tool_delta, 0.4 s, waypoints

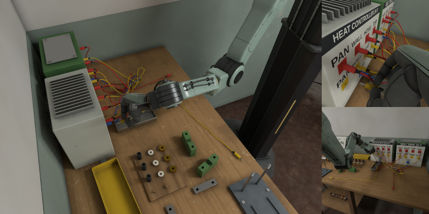R -138 693 555, -39 90 -19, -43 0 90, 0, tips 22 44 129, 25 67 131, 8 54 76, -14 52 67. Base. Camera 827, 0 74 67, 100 1 0

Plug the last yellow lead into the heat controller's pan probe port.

R512503543494500512500t503518490i504482489m500500499r500499500 B500500500
